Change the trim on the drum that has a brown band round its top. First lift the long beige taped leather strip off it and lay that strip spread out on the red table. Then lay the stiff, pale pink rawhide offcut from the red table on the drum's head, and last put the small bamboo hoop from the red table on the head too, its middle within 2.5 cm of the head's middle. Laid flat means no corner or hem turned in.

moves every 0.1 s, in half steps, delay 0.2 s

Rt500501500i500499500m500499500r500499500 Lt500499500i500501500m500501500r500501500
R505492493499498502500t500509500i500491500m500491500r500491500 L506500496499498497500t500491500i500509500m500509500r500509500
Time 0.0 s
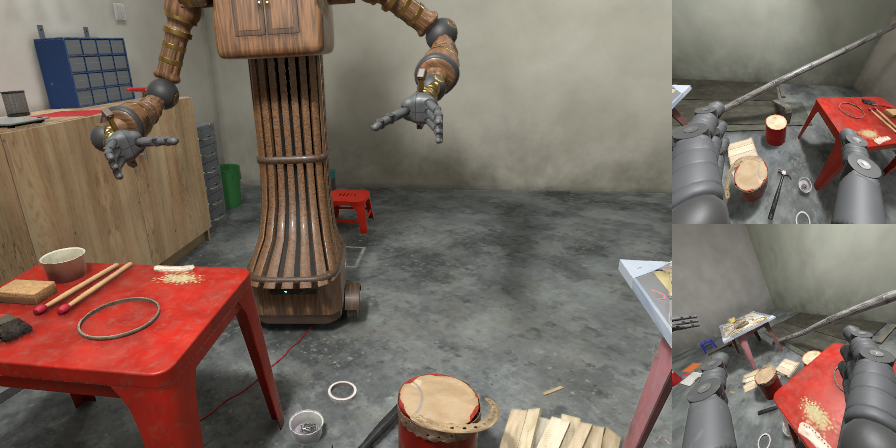C520 R387552523569507428429522433126t500425645i523574647m500574647r477574647e360527647 L540546528460529413409496540126t500576645i523426647m500426647r477426647e585495654

R513480484496492505500t500512500i500488500m500488500r500488500 L515502489498496490500t500488500i500512500m500512500r500512500
R526464469492486510500t500511500i500489500m500489500r500489500 L530506480496496483500t500489500i500511500m500511500r500511500
R535450458489482515500t500509499i500490499m500490499r500490499 L542510472494492478500t500491500i500511500m500511500r500511500
R540440450488478519500t500507499i500489499m500489499r500489499 L551512465494490474500t500493500i500511500m500511500r500511500
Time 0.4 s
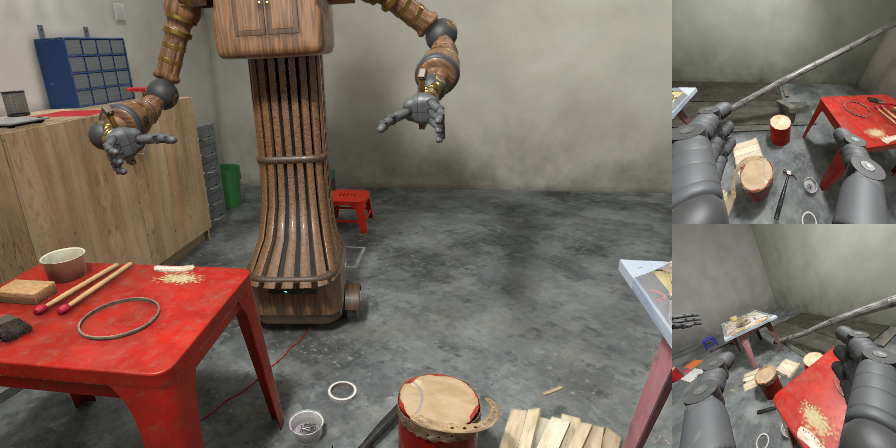C520 R389549520572507431431519430113t500434646i523564647m500564647r477564647e360527645 L543546526463530412408501539113t500567645i523436647m500436647r477436647e585495653

R542434446486476522500t500506500i500489500m500489500r500489500 L558512464493490469500t500494500i500511500m500511500r500511500
R540430445487476525500t500506500i500488500m500488500r500488500 L561512462495490465500t500494500i500511500m500511500r500511500
R538428444491478527500t500507500i500487500m500487500r500487500 L560516464497490466500t500493500i500511500m500511500r500511500
R531426446492480529500t500508500i500488500m500488500r500488500e518476410 L558518465499492467500t500492499i500511500m500511500r500511500e487522479
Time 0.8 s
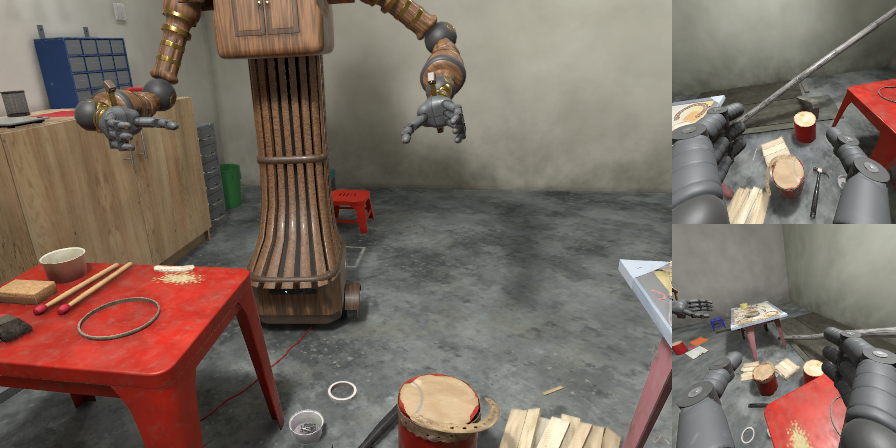C520 R398536509581513443442502419093t500441645i523551647m500551647r477551647e363527630 L555549518476532408408523532093t500559646i523448647m500448647r477448647e584498650

R527424446493482532500t500509500i500495500m500495500r500495500 L558518465501492466500t500491499i500511500m500511500r500511500
R521418448493486532500t500510499i500495500m500495500r500495500 L562522465503492460500t500490500i500505500m500505500r500505500
R516420450495488533500t500510500i500496500m500496500r500496500 L559526468505494461500t500490500i500505500m500505500r500505500
R510410450496492535500t500511500 L553522470508496464500t500490500
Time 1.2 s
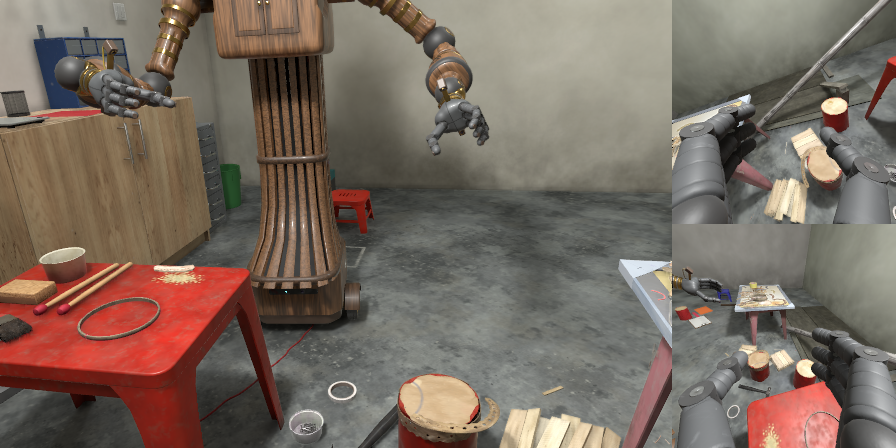C520 R405520497584528454456485411073t500449645i523540647m500540647r477540647e367521610 L568553511490536407415545527072t500551645i523461647m500461647r477461647e582501646

R505406452498496536500t500499500i500499500m500499500r500499500 L552524474510498465500t500495500i500500499m500500499r500500499
R498400458500500537500t500507499i500494499m500494499r500494499 L547524474512500466500t500495499i500505499m500505499r500505499
R494398463500502537500t500504500i500499500m500499500r500499500 L545524475514502467500t500497500i500501500m500501500r500501500
R489396469499506534500 L540526477515504469500t500494499i500503500m500503500r500503500
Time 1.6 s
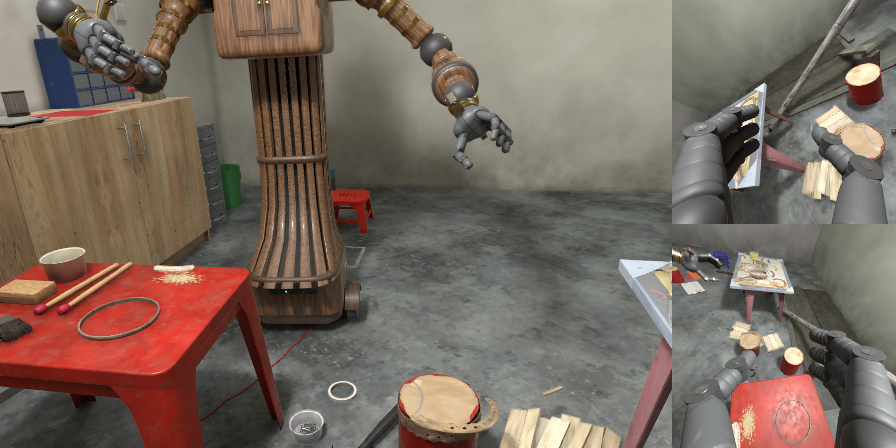C520 R406501487576549457466473410062t500457645i523537647m500537647r477537647e371511591 L580558505502543410429564529061t500542645i523463646m500463646r477463646e578506640

R487394475500510530500t500504500i500499500m500499500r500499500 L533528477515508469500t500487498i500506499m500506499r500506499
R485400483502512527500t500502500i500501500m500501500r500501500 L526526478517512470500t500497500i500501500m500501500r500501500
R485410489501512524500 L522526479518514473500t500501500i500498500m500498500r500498500
R488428493501510518500 L513526479517516475500t500504501i500496501m500496501r500496501
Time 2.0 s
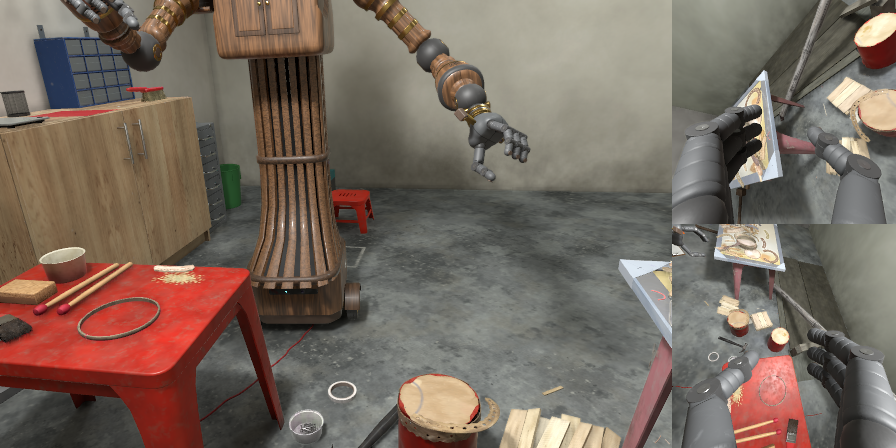C520 R403478480559566454469466411055t500462645i523535646m500535646r477535646e376496575 L588565500509551414447575539049t500534644i523468646m500468646r477468646e574509632

R491448496502508512500 L505524478516520476500
R494472498501504507500 L498522478517524479500
R498490499 L492518477515526480500
L488514478511526483500
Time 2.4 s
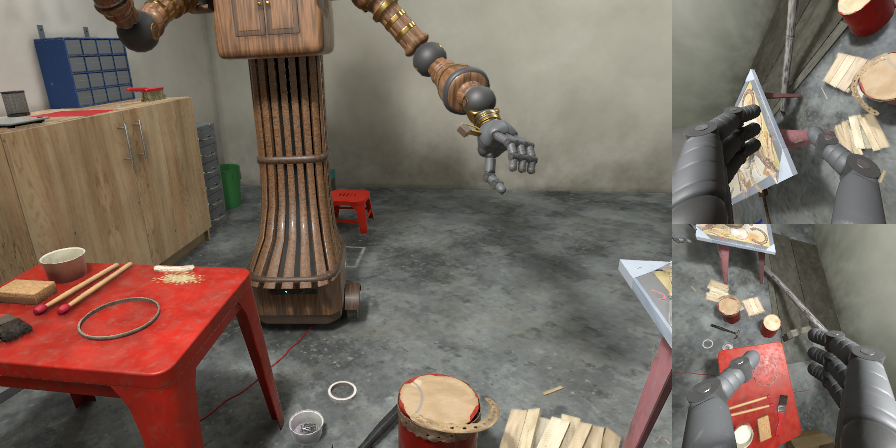C520 R401465479548573451467463413056t500462645i523535646m500535646r477535646e379484568 L590571495508560420467577555054t500537645i523465647m500465647r477465647e570512624

L484512480510526487500
L485506483506522490500
L489504489503514493500
L493502495502508496500
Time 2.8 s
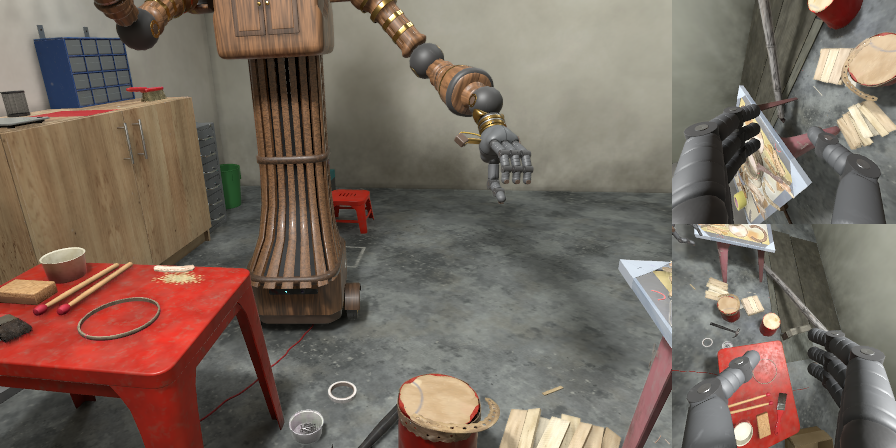C520 R401464479547573451467463413056t500462645i523535646m500535646r477535646e380483567 L587574490500566425488575565055t500537645i523465647m500465647r477465647e567513615

hold
hold
hold
R499504502 L500506500
R499518502e499520502 L500520500e499518497
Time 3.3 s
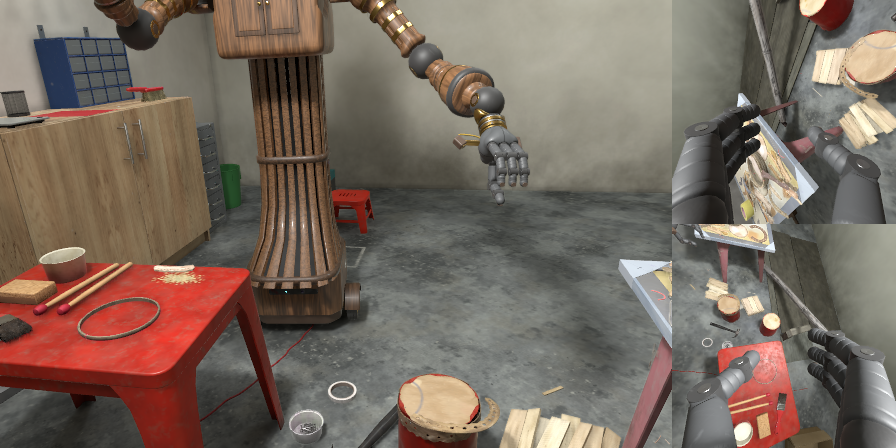C520 R401464479547573451467463413056t500462645i523535646m500535646r477535646e380483567 L586574489498567426493574567055t500537645i523465647m500465647r477465647e566513612

R500534500e500538500 L500534500e501534498
R501546498e502546501 L500544500e501544498
R501544498e502544501 L501544498e499542497
R499536502e500540500 L500536500e502540501
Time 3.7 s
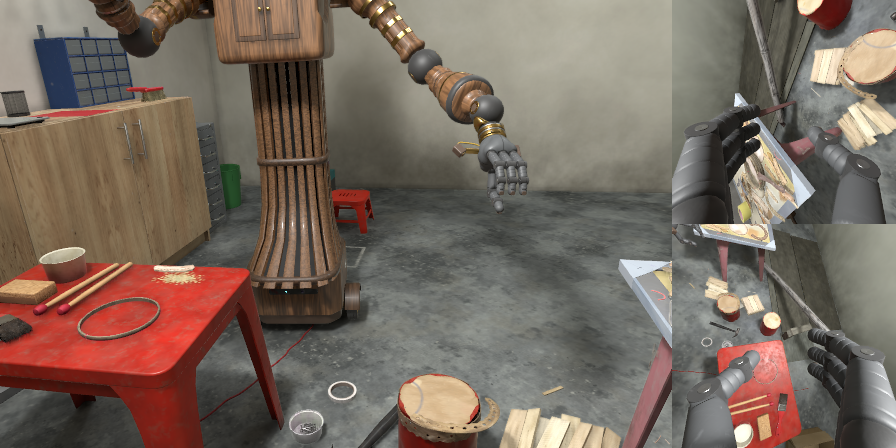C520 R400470479547573451467463413056t500462645i523535646m500535646r477535646e380487567 L586580489498567426493574567055t500537645i523465647m500465647r477465647e565517612

R499520502e501528498 L500520500e506530502
hold
hold
L499500502
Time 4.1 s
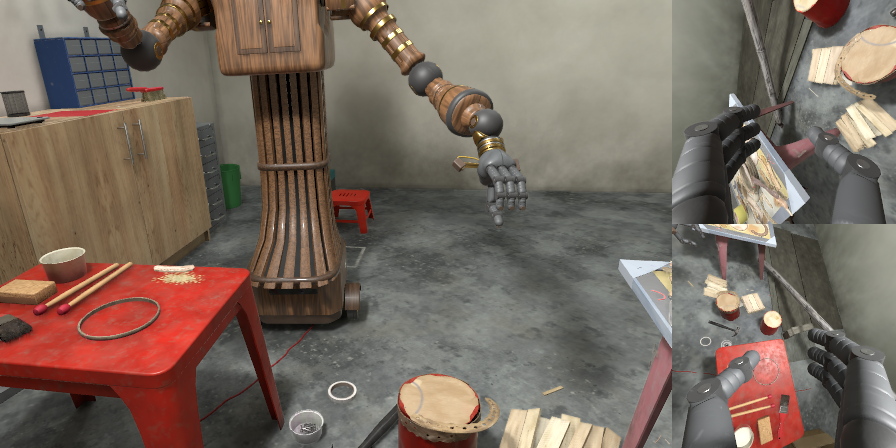C520 R400477479547573451467463413056t500462645i523535646m500535646r477535646e380495567 L586587489498567426493574567055t500537645i523465647m500465647r477465647e565525612

hold
hold
R500502500
R501506503 L500504500
R501512503e500514500 L500512500e500512500
